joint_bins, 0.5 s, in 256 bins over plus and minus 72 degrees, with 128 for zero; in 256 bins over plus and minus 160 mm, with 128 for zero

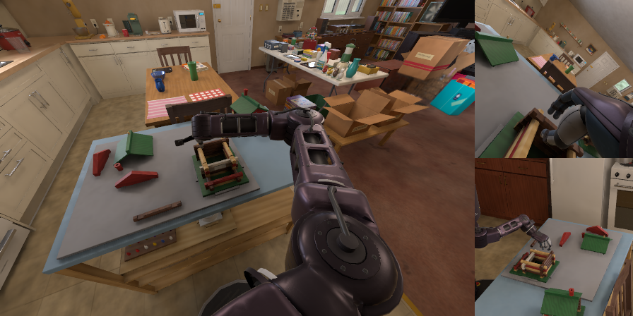R joints 82 58 -87 108 37 -76 78, 570 -271 955, 18 -9 -98, 91 -36 20, 25, tips 13 20 104, 20 58 105, 5 59 105, -8 34 55, -18 32 49. Torso joints 637. Base. Head -42 45. Camera 111 -57 1360, 52 -47 -71, -67 -75 0

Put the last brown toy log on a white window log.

164 102 86 142 148 120 168 81 128 128 128 128 128 128 128 128 128 128 128 128 128 128 129 126 128 128 128 128 128
